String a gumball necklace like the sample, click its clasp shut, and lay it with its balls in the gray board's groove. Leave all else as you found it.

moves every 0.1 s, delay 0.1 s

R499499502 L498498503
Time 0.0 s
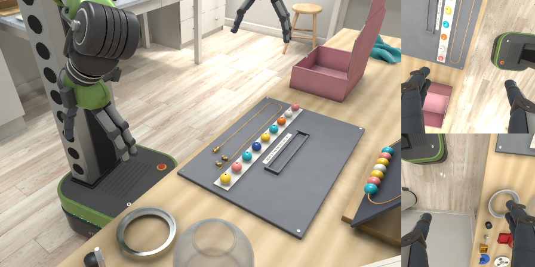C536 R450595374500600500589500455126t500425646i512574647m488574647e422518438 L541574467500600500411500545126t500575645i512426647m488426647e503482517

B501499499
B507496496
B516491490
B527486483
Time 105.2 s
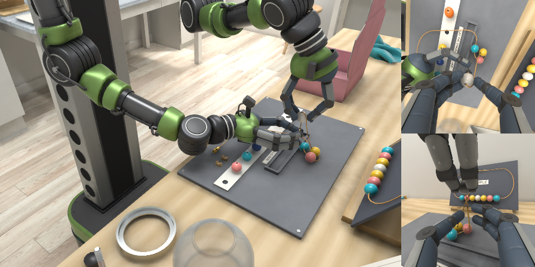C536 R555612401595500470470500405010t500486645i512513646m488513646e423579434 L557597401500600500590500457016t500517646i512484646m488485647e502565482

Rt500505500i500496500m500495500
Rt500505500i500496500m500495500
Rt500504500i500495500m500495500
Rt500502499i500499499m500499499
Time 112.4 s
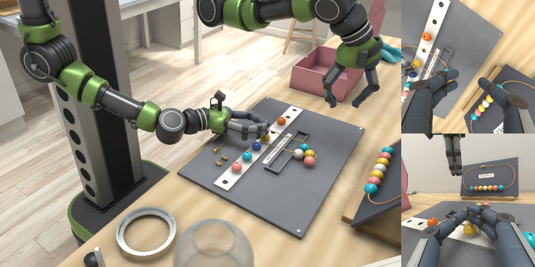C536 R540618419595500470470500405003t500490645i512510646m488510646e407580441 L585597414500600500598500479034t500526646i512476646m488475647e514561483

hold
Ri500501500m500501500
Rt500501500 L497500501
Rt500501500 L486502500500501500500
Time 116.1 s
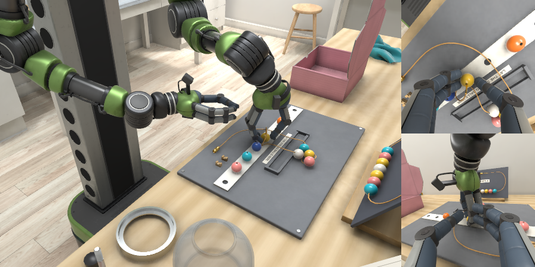C536 R520610426595500470470500405014t500484645i512515646m488516647e384576447 L543625419500600500599500512019t500519646i512482647m488482647e491574496

Lt500500499i500503499m500502499
Lt500495498i500503498m500504498
Lt500494497i500504498m500504498
Li500503499
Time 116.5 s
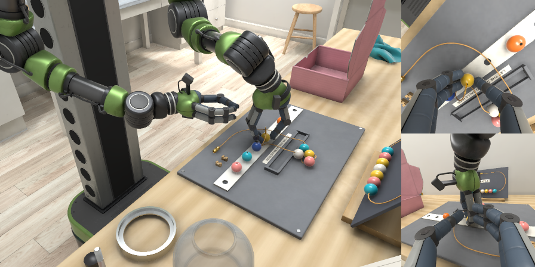C536 R520610426595500470470500405014t500484645i512515646m488516647e384576447 L542625419500600500599500512017t500518646i512484647m488484647e491574496

hold
hold
hold
L499491501
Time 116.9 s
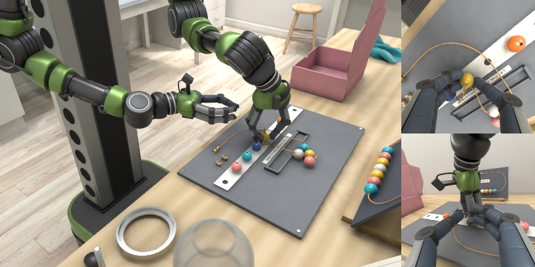C536 R520610426595500470470500405014t500484645i512515646m488516647e384576447 L542625419500600500599500512016t500517645i512483647m488484647e491574496

L499481501
L500465501
L501453500
L505443499500502500500
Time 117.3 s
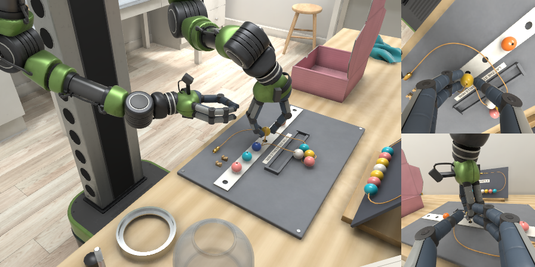C536 R520610426595500470470500405014t500484645i512515646m488516647e384576447 L542618419500600500599500512016t500517645i512483647m488484647e491574496

R502500501 L512441496500504500500
R513500500 L528451490500507500500
R527500497 L542466484500509500500
R543500490 L548481482500509500500
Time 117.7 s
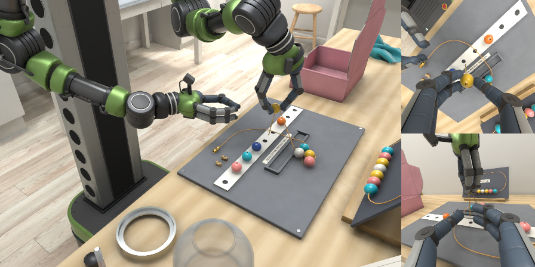C536 R523610426595500470470500405014t500484645i512515646m488516647e387577446 L550599416500600500600500505016t500517645i512483647m488484647e496570489

R554501483 L545490484500508500500
R559500477500499501500 L534495488500506500500
R557500476 L523497492500505500500
R548499479 L512497496
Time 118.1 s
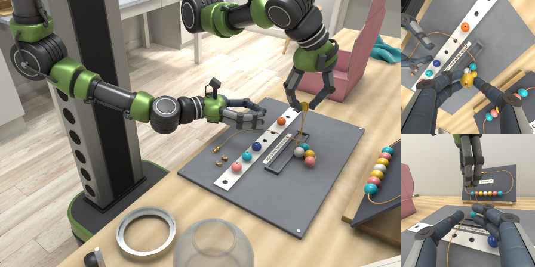C536 R539610420595500470470500405014t500484645i512515646m488516647e400580443 L562597411500600500600500498016t500517645i512483647m488484647e502566484

R537500484 L505498499
R522500491
R511499496
hold
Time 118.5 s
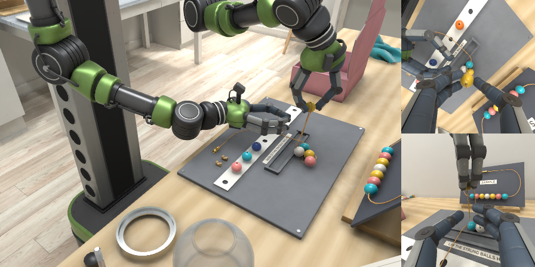C536 R551610414596500471471500404014t500484645i512515646m488516647e415580439 L564597410500600500600500496016t500517645i512483647m488484647e504564483

hold
hold
hold
hold
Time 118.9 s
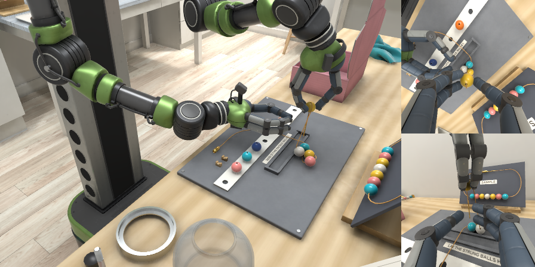C536 R551610414596501471471500404014t500484645i512515646m488516647e416580439 L564597410500600500600500496016t500517645i512483647m488484647e504564483

hold
R509502499
R518503497
R525503495499501499500
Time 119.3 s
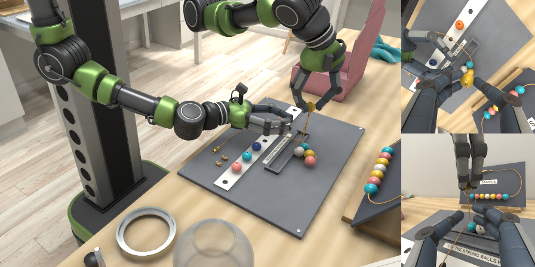C536 R554611414596500471471500404014t500484645i512515646m488516647e418580438 L564597410500600500600500496016t500517645i512483647m488484647e504564483

R524502494
R519501494
R513500494500500500500
hold
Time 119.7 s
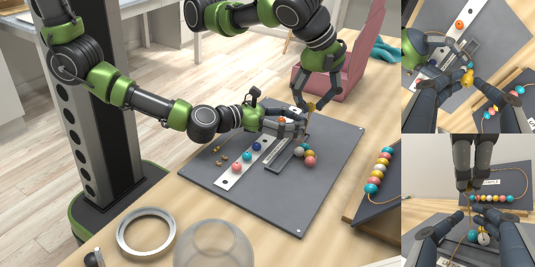C536 R561611412595499470470499405014t500484645i512515646m488516647e425579436 L564597410500600500600500496016t500517645i512483647m488484647e504564483

hold
R500499500
hold
hold
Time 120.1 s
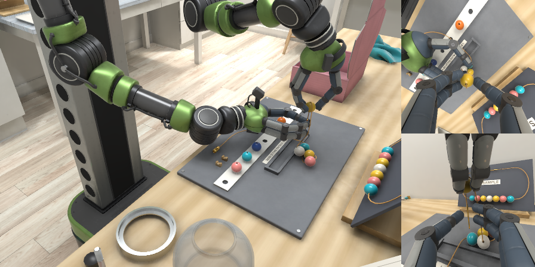C536 R562611411595500470470500405014t500484645i512515646m488516647e427579435 L564597410500600500600500496016t500517645i512483647m488484647e504564483

hold
Rt500504500i500496500m500495500
hold
Rt500504500i500496500m500495500
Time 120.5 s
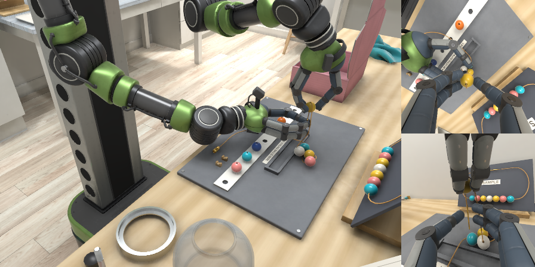C536 R562611411595500470470500405011t500486645i512514646m488514647e427579435 L564597410500600500600500496016t500517645i512483647m488484647e504564483

Rt500504500i500495500m500495500
Rt500504500i500495500m500495500
Rt500504500i500495500m500495500
Rt500504500i500495500m500494500
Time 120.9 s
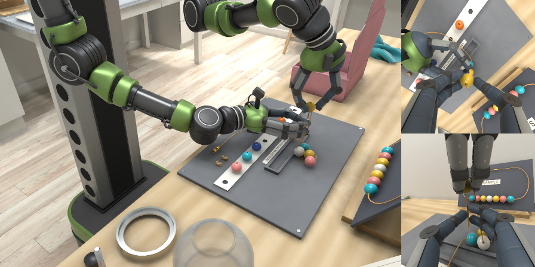C536 R562611411595500470470500405001t500490645i512509647m488508647e427579435 L564597410500600500600500496016t500517645i512483647m488484647e504564483

Rt500501499i500499499m500498499
Rt500505498i500496498m500495498
Rt500509496i500493497m500492496
hold
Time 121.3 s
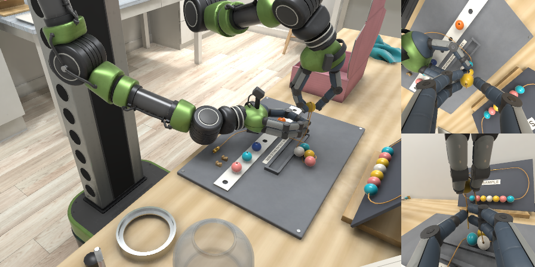C536 R562611411595500470470500405000t500491645i512507647m488506647e427579435 L564597410500600500600500496016t500517645i512483647m488484647e504564483

Rm500493497
hold
hold
R499501501 L503500500
R499503501 L507502498
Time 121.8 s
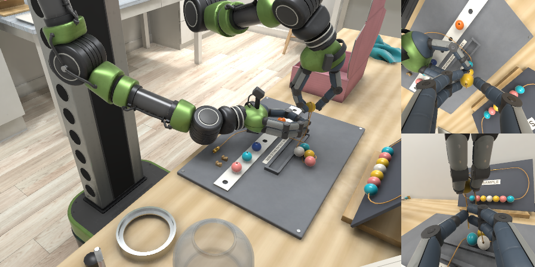C536 R562611411595500470470500405000t500492645i512507647m488506647e427579435 L564597410500600500600500496016t500517645i512483647m488484647e504564483

R500505501 L512509497
R500506501 L514515496
R500506501 L516520496
R499506501 L515519496
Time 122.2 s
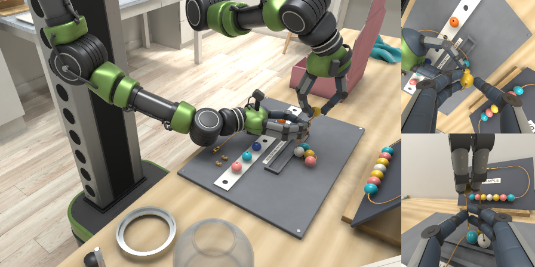C536 R562613411595500470470500405000t500492645i512507647m488506647e428579435 L568600409500600501600500496016t500517645i512483647m488484647e506563482

L511513497
L505507499
hold
hold
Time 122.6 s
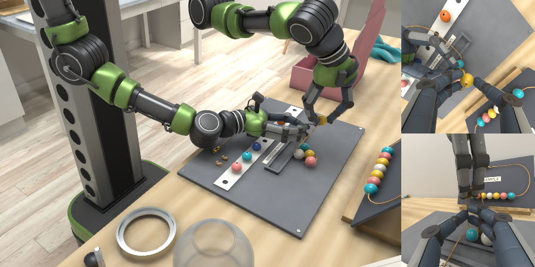C536 R562615411595500470470500405000t500492645i512507647m488506647e428579435 L572605408500600500600500496016t500517645i512483647m488484647e508562481

hold
hold
Lt500496499i500503499m500503499
Lt500502499i500498499m500499499
Lt500507500i500493500m500493500
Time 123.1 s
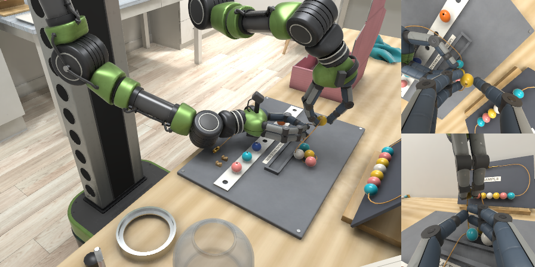C536 R562615411595500470470500405000t500492645i512507647m488506647e428579435 L572605408500600500600500496016t500517645i512483647m488483647e508562481

Lt500509500i500492500m500492500
Lm500493500
hold
hold
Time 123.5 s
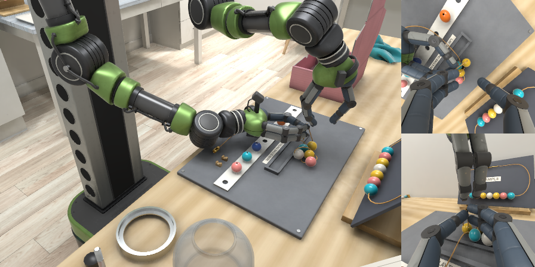C536 R562615411595500470470500405000t500492645i512507647m488506647e428579435 L572605408500600500600500496032t500526645i512476647m488476647e508562481

hold
hold
hold
L502496501500501500500
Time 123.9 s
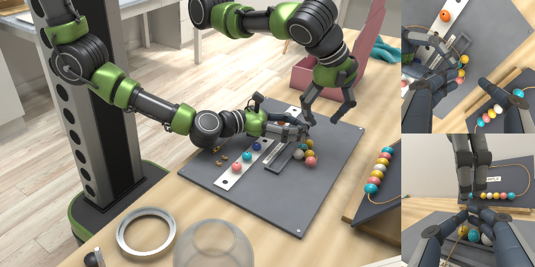C536 R562615411595500470470500405000t500492645i512507647m488506647e428579435 L572605408500600500600500496034t500526645i512475647m488475647e508562481

L505491500500503500500
L510485499499505500500
L513481499499506500500
R498492499 L517481501500507500500
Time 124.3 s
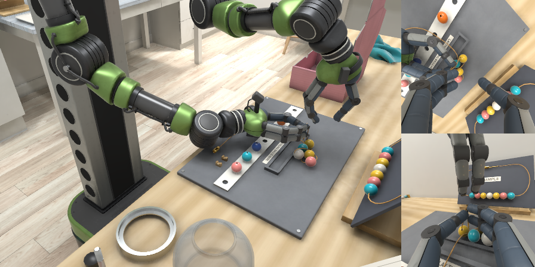C536 R562615411595500470470500405000t500492645i512507647m488506647e428579435 L574602408500600500600500492034t500526645i512475647m488475647e509561480

R495479498500501500500 L518484502500507500500
R491463495 L519489504500506500500
R488449494500502500500 L517492505500505499500
R485440493 L515495505500505499500
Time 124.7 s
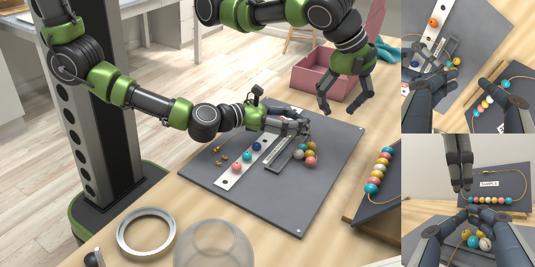C536 R560608410595500469469500405000t500492645i512507647m488506647e425579436 L580597408500600500599500485034t500526645i512475647m488475647e512559479

R484436492500502500500 L513497505500504499500
R476444488500502499500 L511499504500504500500
R465461483500503499500 L509500504499503500500
R454485479 L504500501
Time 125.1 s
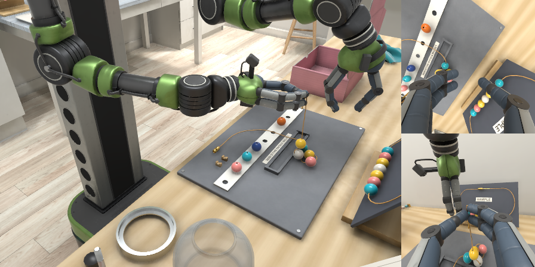C536 R554588407595500468468500405000t500492645i512507647m488506647e416580438 L584597409500600500598500480034t500526645i512475647m488475647e515558480

R449506478500502500500 L495500495
R447521478500502500500 L486499487
R447530478 L479499480
R448534478500503499500 L475499476
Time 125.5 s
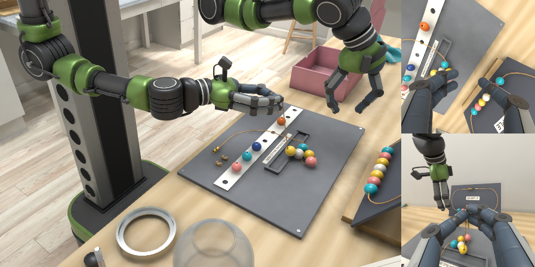C536 R538590399594501465465500406000t500492645i512507647m488506647e405580443 L583597407500600499598500479034t500526645i512475647m488475647e515558479

R450537479 L473499474
R457539483500503499500 L472499474
R467542487 L472499474
R479540493500502500500 L472499474
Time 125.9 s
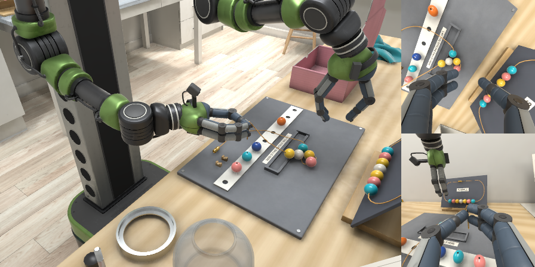C536 R522602393593500463463500407000t500492645i512507647m488506647e399579449 L574597398500600500598500479034t500526645i512475647m488475647e512556475

R490533496 L472499474
R496522499 L474499476
L477499480
R499504501 L484500486
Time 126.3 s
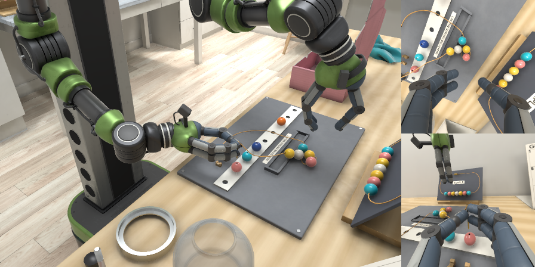C536 R518613391592500462462500408000t500492645i512507647m488506647e400579449 L565597390500600500598500479034t500526645i512475647m488475647e508554470

L491499493
L496499498
hold
hold
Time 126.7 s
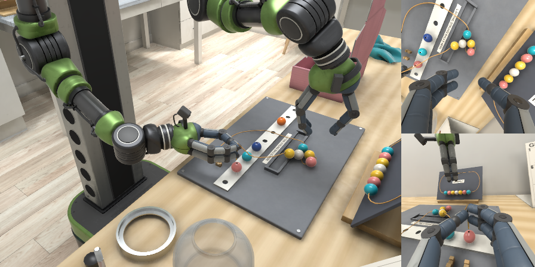C536 R518614391592500462462500408000t500492645i512507647m488506647e401579449 L562597387500600500598500479034t500526645i512475647m488475647e507553468

hold
R500500501
R501502501
R501505501
R501507501
R500508501
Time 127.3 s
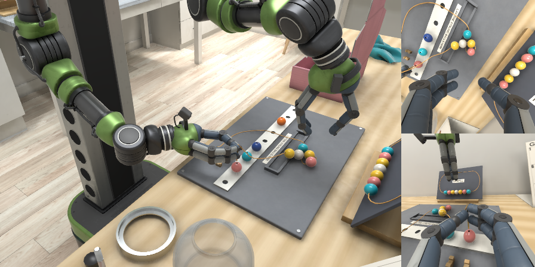C536 R518615391592500462462500408000t500492645i512507647m488506647e401579449 L562597387500600500598500479034t500526645i512475647m488475647e507553468

R500509501
R500509501
hold
hold
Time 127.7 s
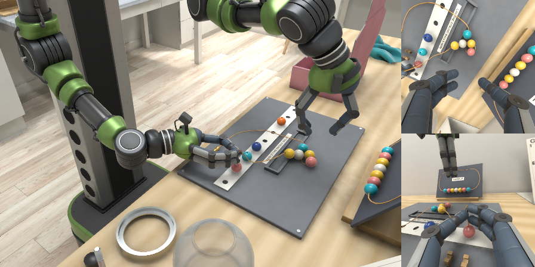C536 R518618391592500462462500408000t500492645i512507647m488506647e402580448 L562597387500600500598500479034t500526645i512475647m488475647e507553468

hold
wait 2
Rt500504498i500497498m500497498
Rt500497499i500503499m500504499
Rt500493500i500508500m500508500
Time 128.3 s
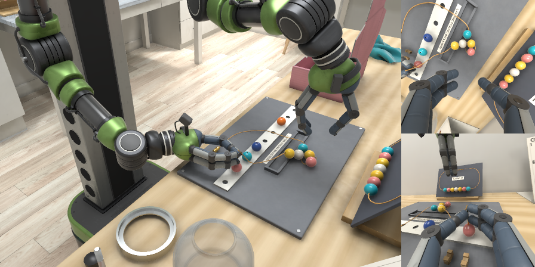C536 R518618391592500462462500408000t500492645i512507647m488507647e402580448 L562597387500600500598500479034t500526645i512475647m488475647e507553468

Rt500492500i500508500m500508500
Rt500494501
hold
Ri500501500
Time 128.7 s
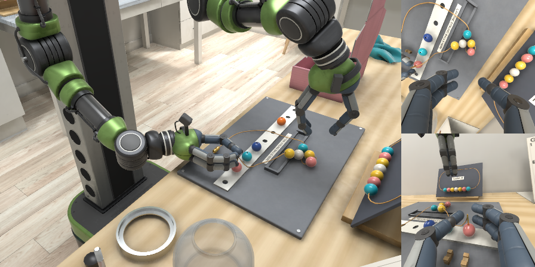C536 R518618391592500462462500408014t500484645i512515646m488515647e402580448 L562597387500600500598500479034t500526645i512475647m488475647e507553468

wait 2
R499499501 L498499501
R494499503 L487502500500501500500
R487498505 L473505499500502500500
R478495508500495500500 L456508498500503500500
R471490509499490500500 L445510498500503500500
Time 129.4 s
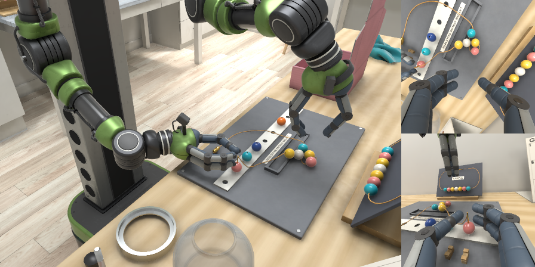C536 R516618392592500462462500408015t500483646i512515646m488515647e401580449 L557598386500600500597500478034t500526645i512475647m488475647e505554469

R466486509499485500500 L439511498500503500500
R463483508500483500500 L437513498500504500500
R464482507500486500500 L439517502500504500500
R466482507500490500500 L443522507500504501500
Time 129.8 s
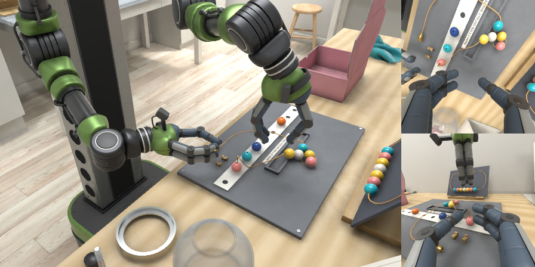C536 R505614395597500477477500403015t500483646i512515646m488515647e400579454 L538602386501600500597499474034t500526645i512475647m488475647e496559472

R477487506 L452525513500503501500
R488492504 L464524516
L478517513500502500500
hold
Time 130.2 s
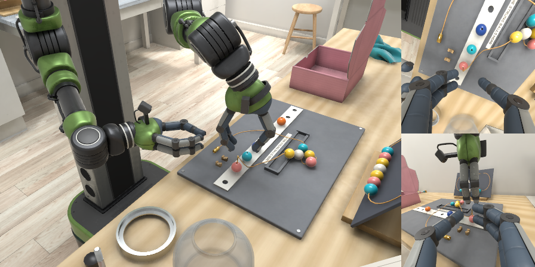C536 R498610396599500483483500401015t500483646i512515646m488515647e400578458 L522610389500600500596500471034t500526645i512475647m488475647e488565478

hold
hold
hold
hold
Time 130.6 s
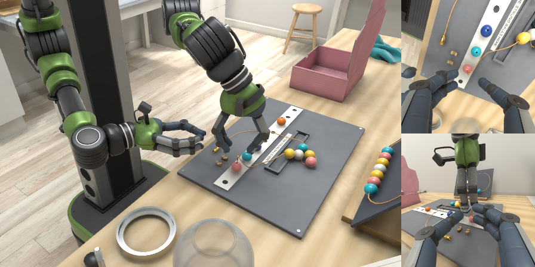C536 R498610396599500483483500401015t500483646i512515646m488515647e400578458 L521611390500600500595500470034t500526645i512475647m488475647e487567480

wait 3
L500500502
hold
hold
L500499501
hold
L500499501
L500502501500504500500
L500506501500511500500
L500510501500518500500
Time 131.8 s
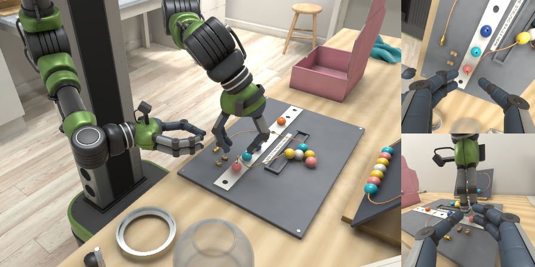C536 R498610396599500483483500401015t500483646i512515646m488515647e400578458 L521612390500600500595500468034t500526645i512475647m488475647e487567480

L499513501500523500500
L499513501500524500500
L500514501500525500500
L500514501500524500500
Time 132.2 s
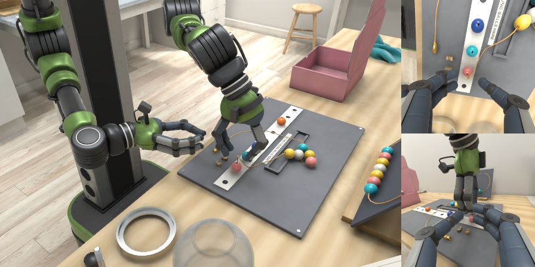C536 R498610396599500483483500401015t500483646i512515646m488515647e400578458 L521616390500600500584500445034t500526645i512475647m488475647e487568483

L500514501499524500500
L500516501499520500500
L499519501
L500517501
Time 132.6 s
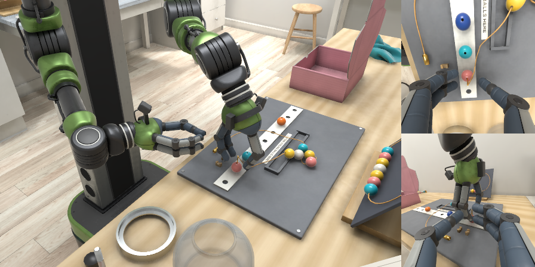C536 R498610396599500483483500401015t500483646i512515646m488515647e400578458 L521621390500600500567500426034t500526645i512475647m488475647e488570487

L499511501
hold
hold
hold
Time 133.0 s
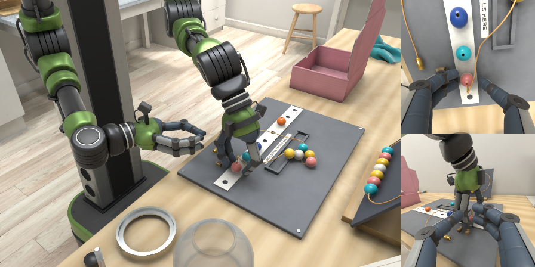C536 R498610396599500483483500401015t500483646i512515646m488515647e400578458 L521625390500600500565500424034t500526645i512475647m488475647e488571487

L500499501t500496500i500504500m500504500
Li500505500m500505500
Lt500496500i500505500
Lt500496500i500505500m500505500
Lt500496500i500505500m500505500
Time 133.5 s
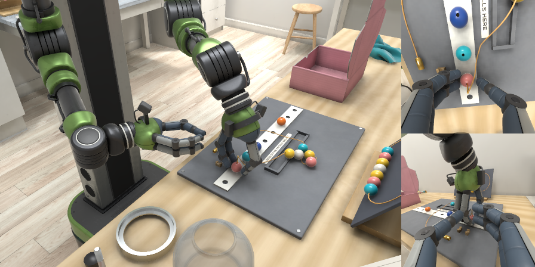C536 R498610396599500483483500401015t500483646i512515646m488515647e400578458 L521625390500600500565500424026t500522645i512480647m488479647e488571487

Lt500496500i500505500m500505500
Lt500496500i500505500m500505500
Lt500496500i500502500m500502500
Lt500498499i500502499m500502499
